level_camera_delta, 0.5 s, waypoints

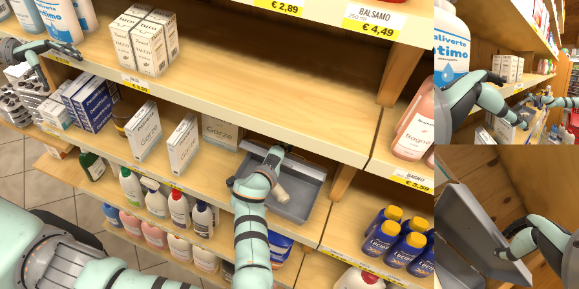R 178 760 556, 48 73 49, 34 -67 66, 32, tips 13 18 105, 18 61 105, 4 63 105. L -361 524 630, 70 45 -56, -72 39 -58, 81, tips 13 10 103, 18 -89 104, 3 -89 105. Camera 948, 0 79 62, 100 0 0

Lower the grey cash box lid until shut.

R473566446525500487507t499493500i500501500m500500500 L500500500500500500500
